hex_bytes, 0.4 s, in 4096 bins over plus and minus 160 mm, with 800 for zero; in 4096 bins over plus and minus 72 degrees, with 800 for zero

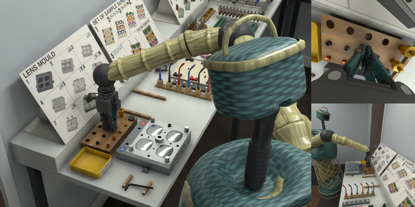R -183 1063 1314, 1 100 0, 42 0 91, 4. Base. Camera 1115, 0 59 81, 100 1 0

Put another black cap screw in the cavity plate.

8017FF6BD8027FE7D5FF6800800800
